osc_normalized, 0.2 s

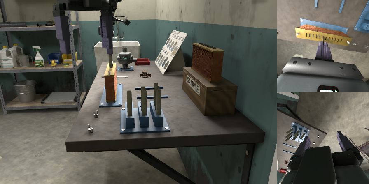R 463 2 315, 0 0 -100, 0 -100 0, 94. L 40 364 218, 0 0 -100, 77 -64 0, 2. Base. Camera 903 -254 374, -69 64 -33, 68 73 -2

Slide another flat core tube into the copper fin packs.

[0.000, 0.000, 0.000, 0.000, 0.000, 0.000, -1.00, 0.000, 0.001, -0.191, 0.000, 0.000, 0.000, 0.91, 0.000, 0.000, 0.000]
